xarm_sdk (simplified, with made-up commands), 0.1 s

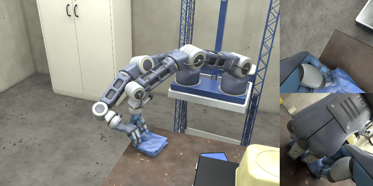R 816 -170 851, 3 50 -87, 7 86 50, 4, tips 12 29 105, 18 46 107, 3 46 106, -11 39 102. L 742 -172 853, 5 64 -77, 6 76 64, 4, tips 11 -25 106, 14 -41 105, 3 -42 105, -11 -40 102. Camera 1666 267 1618, -79 -39 -48, -44 90 -1
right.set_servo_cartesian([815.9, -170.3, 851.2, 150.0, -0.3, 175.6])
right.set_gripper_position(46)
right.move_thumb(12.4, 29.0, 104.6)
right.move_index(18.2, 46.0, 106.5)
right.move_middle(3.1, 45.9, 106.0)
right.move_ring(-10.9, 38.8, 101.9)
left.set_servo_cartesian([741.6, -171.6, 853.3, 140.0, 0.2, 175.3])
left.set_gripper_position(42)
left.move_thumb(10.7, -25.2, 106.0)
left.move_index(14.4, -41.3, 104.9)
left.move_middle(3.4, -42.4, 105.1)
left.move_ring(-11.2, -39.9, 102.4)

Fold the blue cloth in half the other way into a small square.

right.set_servo_cartesian([815.8, -170.1, 853.0, 150.0, -0.3, 175.6])
right.set_gripper_position(0)
right.move_thumb(14.4, 43.0, 99.6)
right.move_index(17.2, 36.0, 102.5)
right.move_middle(3.1, 41.9, 104.0)
right.move_ring(-10.9, 41.8, 102.9)
left.set_servo_cartesian([741.4, -171.3, 854.1, 139.9, 0.2, 175.3])
left.set_gripper_position(0)
left.move_thumb(13.7, -46.2, 99.0)
left.move_index(16.4, -33.3, 101.9)
left.move_middle(3.4, -40.4, 104.1)
left.move_ring(-11.2, -41.9, 102.4)
